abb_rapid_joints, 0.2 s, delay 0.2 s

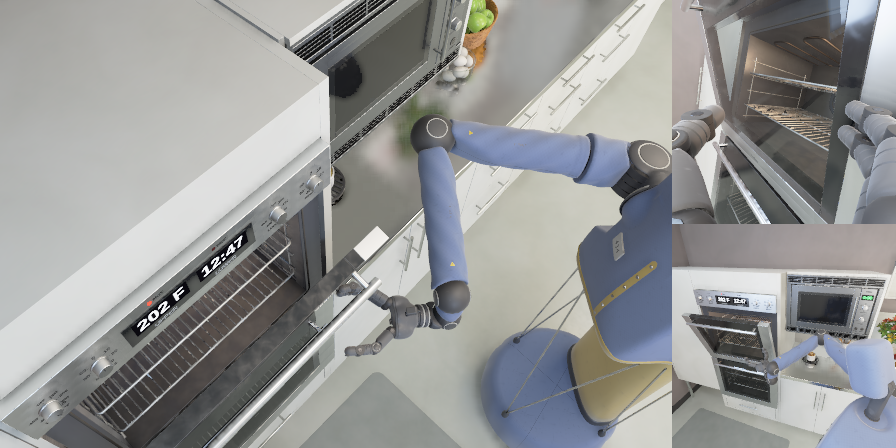R joints 97 13 -107 112 -68 -101 -105, 872 115 1237, 97 11 20, 7 -98 17, 130, tips 0 -77 177, 15 77 178, -15 75 178. Torso joints 737. Camera 920 697 2624, -2 -53 -85, -100 4 0
MoveAbsJ [97.2,13.5,-106.7,111.6,-68.0,-100.9,-105.5], vmax, fine, tool0;
g_MoveTo 130.5;
Set_thumb [0.0,-77.1,176.7];
Set_index [15.2,76.8,178.2];
Set_middle [-15.2,74.9,178.0];
Set_torso [737.4];

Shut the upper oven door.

MoveAbsJ [95.8,15.3,-103.5,107.8,-68.0,-99.7,-108.8], vmax, fine, tool0;
g_MoveTo 137.4;
Set_thumb [0.0,-78.0,176.5];
Set_index [15.2,88.5,175.0];
Set_middle [-15.2,75.3,178.0];
